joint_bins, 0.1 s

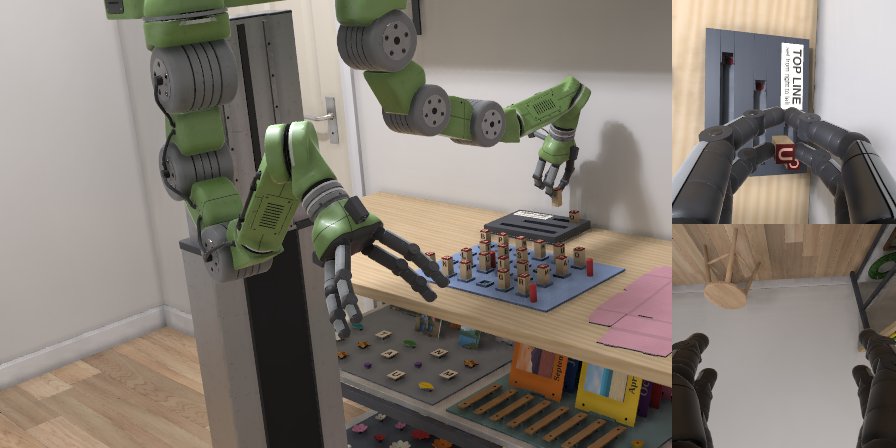R joints 8 -17 50 103 150 111 48, 566 -238 1083, 71 0 -71, 0 100 0, 126, tips 18 -74 147, 18 74 147, -18 74 147, -18 -74 147. L joints 89 30 28 38 124 107 -29, -6 789 913, -38 14 -92, -6 98 17, 0, tips 18 6 146, 18 -7 146, -18 -15 147, -18 16 147. Torso joints 763. Base. Camera 1406 -957 1518, -76 58 -28, 63 77 -10

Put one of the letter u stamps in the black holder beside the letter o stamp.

128 128 128 128 128 128 128 255 128 128 128 128 128 128 128 128 128 128 128 128 127 137 120 122 131 121 134 0 128 128 128 128 128 128 128 128 128 128 128 128 128 128 128 128
